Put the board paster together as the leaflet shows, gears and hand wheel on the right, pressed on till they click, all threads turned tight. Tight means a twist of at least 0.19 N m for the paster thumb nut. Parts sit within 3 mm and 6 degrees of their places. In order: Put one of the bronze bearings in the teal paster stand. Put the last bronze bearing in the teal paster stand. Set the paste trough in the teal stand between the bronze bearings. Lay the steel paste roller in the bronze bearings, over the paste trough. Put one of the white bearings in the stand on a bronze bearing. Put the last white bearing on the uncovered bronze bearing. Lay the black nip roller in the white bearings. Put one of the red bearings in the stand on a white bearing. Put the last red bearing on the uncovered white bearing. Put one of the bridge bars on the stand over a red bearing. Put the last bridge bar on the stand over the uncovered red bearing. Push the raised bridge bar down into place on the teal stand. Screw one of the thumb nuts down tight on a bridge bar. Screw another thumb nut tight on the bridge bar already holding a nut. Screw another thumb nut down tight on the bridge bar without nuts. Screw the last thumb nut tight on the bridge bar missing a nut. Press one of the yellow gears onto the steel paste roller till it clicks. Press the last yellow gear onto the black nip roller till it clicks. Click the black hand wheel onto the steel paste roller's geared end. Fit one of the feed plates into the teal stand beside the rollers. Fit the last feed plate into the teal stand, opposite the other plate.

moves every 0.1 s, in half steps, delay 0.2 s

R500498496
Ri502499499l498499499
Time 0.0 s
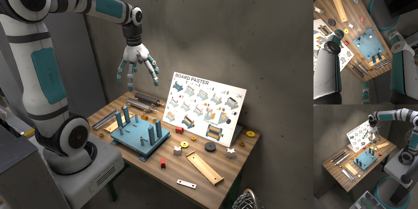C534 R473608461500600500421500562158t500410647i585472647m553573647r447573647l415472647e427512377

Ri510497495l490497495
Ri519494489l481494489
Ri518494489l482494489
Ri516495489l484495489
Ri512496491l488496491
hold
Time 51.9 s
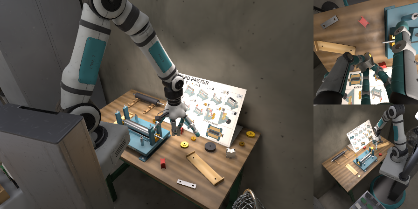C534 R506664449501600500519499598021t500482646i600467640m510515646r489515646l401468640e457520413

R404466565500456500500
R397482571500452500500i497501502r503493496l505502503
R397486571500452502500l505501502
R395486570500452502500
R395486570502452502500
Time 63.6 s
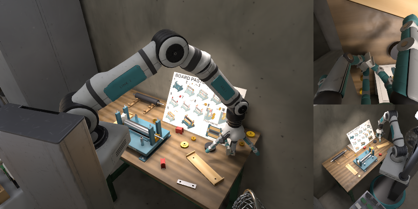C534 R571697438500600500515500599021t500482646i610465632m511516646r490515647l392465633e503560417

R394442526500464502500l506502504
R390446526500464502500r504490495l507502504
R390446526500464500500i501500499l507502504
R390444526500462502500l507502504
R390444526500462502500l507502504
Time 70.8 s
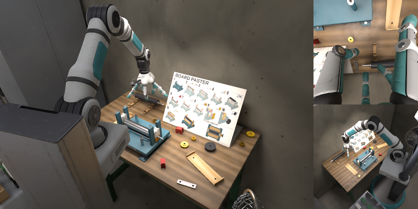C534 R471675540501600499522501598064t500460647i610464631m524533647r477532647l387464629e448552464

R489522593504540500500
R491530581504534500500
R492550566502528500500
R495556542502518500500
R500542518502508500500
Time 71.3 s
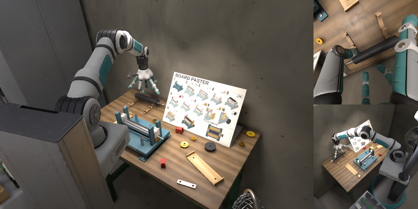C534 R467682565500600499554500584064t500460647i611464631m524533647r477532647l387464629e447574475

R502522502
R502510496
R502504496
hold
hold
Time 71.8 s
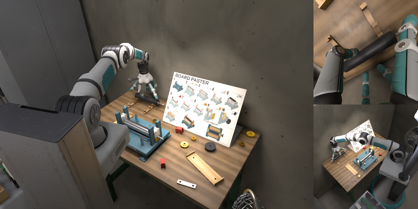C534 R467692571500600500561500579064t500460647i611464631m524533647r477532647l387464629e447590479

R500498496
hold
hold
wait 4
R498514498
R494530499
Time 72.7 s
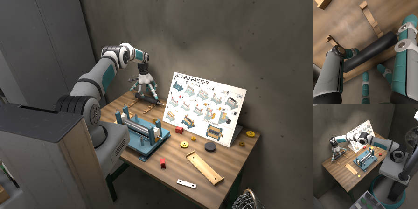C534 R467692571500600500561500579064t500460647i611464631m524533647r477532647l387464629e447590478

R494540499500502500500
R498540500
R500530498
R500518496
hold
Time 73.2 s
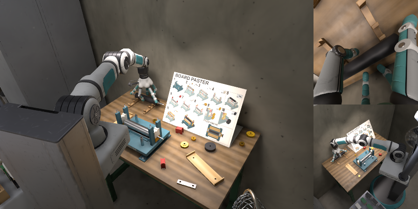C534 R466702571500600499562500579064t500460647i611464631m524533647r477532647l387464629e446599479

hold
hold
hold
Rt500504500i502499498m498497500r502497500
Rt500507500m496494500r504495500
Rt500510500m494492500r506492500
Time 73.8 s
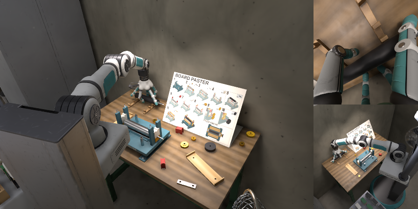C534 R466703571500600500562500579063t500461647i611464631m523532647r477532647l387464629e446600479

Rt500511500m493491500r507491500
Rt500511500m493491500r507490500
Rt500506500m493490500r507490500
R502498498t500506497m498496498r502496498l500500501
Rt500517491i499500501m494490493r507489493l503501503
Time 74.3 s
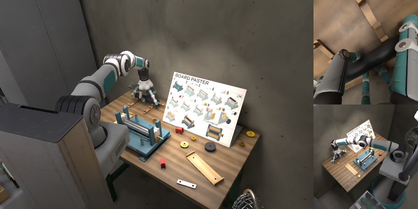C534 R466703571500600500562500579040t500472648i611464631m516523648r484523648l387464629e446600479

Rt500527484i496501503m490484488r511483488l506502505
Rt500529483i494502505m488481488r512481487l506502505
Ri494502505m489482489r510481488l506502505
R500492498t500527484i494502505l506502505
R500474498i494502505m491481489r509481489l506502505
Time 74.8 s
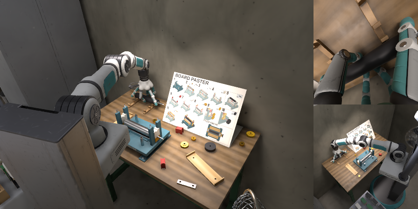C534 R466704571500600500562500579036t500473647i606465635m514521646r487521646l393465634e447600479

R500452496l506502504
R501430492l507502504
R500420484r508480489l507502504
R498432462m492481490l507502504
R497452439l507502504
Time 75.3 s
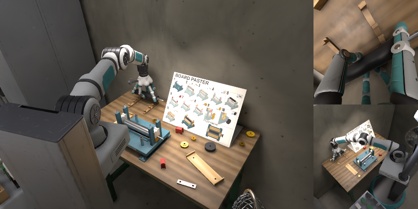C534 R466691570500600500562500579036t500473647i600467640m513521646r487521646l403469641e446586478

R498462427
R498460415
R495458401m493480490r507479489l503501501
R495456391
R493456386
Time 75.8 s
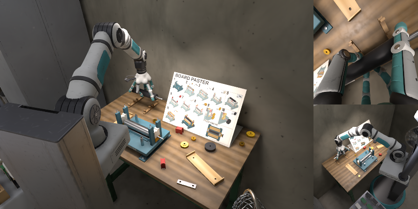C534 R465682552500600500562500579036t500473647i600468640m514521646r487521646l409470644e446563471

R493456386
R493456388r506479489
R495456389
R495456389
R495456387m494480490r505478489
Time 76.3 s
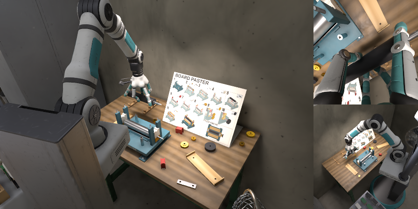C534 R463670521500600501562499579036t500473647i600467640m514521646r487521646l411470645e444538453

R495458387
R493458388
R493458390
R497486407
R498524431
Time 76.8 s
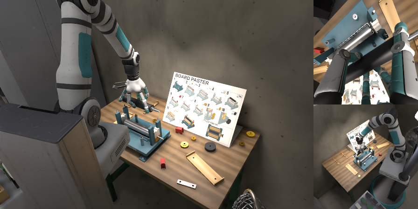C534 R461660490500600501562499579036t500473647i600467640m514521646r487521646l411470645e440521429

R498536462m495480490r504478489
R500530486
R500516498
R502506498
R500500496
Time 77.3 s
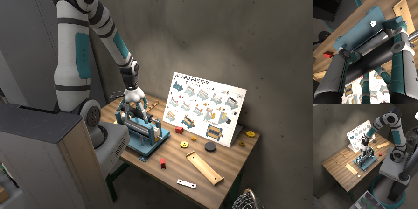C534 R460666478500600500562500579036t500473647i600467640m514521646r486521646l411470645e440519423

R500498496m496480490r503478489
hold
hold
R500512498502500502500
R500532498
R502546498t500528483m497480490r502477489
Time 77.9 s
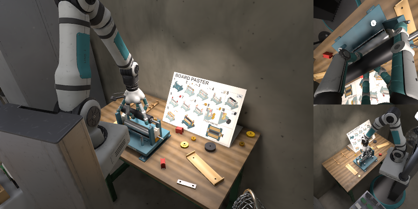C534 R460667478500600500562500579036t500473647i600467640m514521646r486521646l411470645e441520426

R502550500
R500538498
R500522498
hold
R500498498
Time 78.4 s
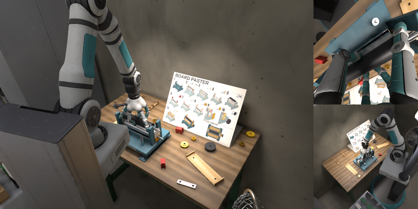C534 R460679478499600500562500579036t500473647i599467640m514521646r486521646l411470645e445526436

Rm498480491r501477489
hold
Rt500510494i505499496m503500499r497499499l494498497
Rt500489498m504505499r496505499l490497494
Rt500492497m504505499r496505499l489497493
Rt500490497m504505498r496505498l497499498
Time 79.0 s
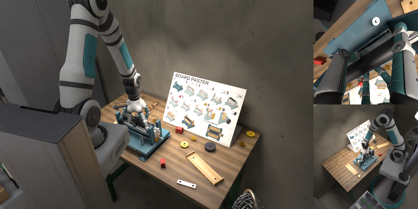C534 R460680478499600500562500579038t500473646i599468640m515522646r485522646l408469643e445526436

R500500498t500493501m505506500r495507500l502501501
R500498498t500497503m505507501r495507501l506502504
R500500498t500500503m503505501l504501503
Rr499502501l502500501
Rt500502500
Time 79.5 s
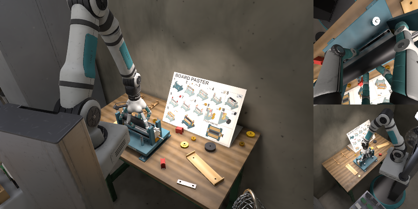C534 R461680478499600500562500579061t500461646i600467639m522531645r478531645l406468642e445526436

Rt500501500
hold
Rl499500500
hold
R498494498
R500474498
R500448498
R504418498
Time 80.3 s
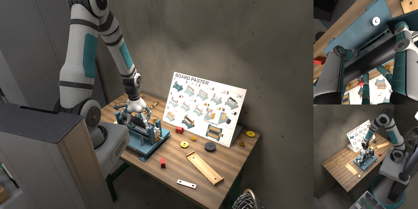C534 R460679478499600500562500579061t500463646i600467639m522532645r478532646l406468642e445526436

R516404500
R554438504
R593488513500498500500m500499501l500501500
R611528517
R611548517498496500500m500499501r499499501l499501499
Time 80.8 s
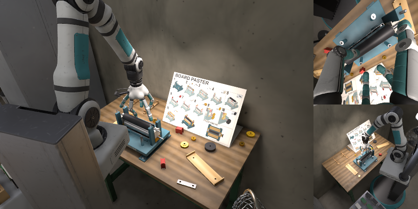C534 R471662480499600501561500579061t500463646i604466637m522532645r478532646l406468642e444519424

R607556514
R605558512500498498500
R605558512500498498500
R601560514500496498500
R581570509
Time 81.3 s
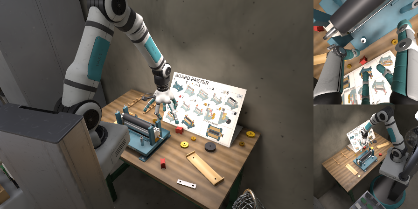C534 R498675484499600500560501580061t500463646i604466637m522531646r477531647l405469641e460530435

R556576506
R528560503
R508538501
R498518498
R498508498
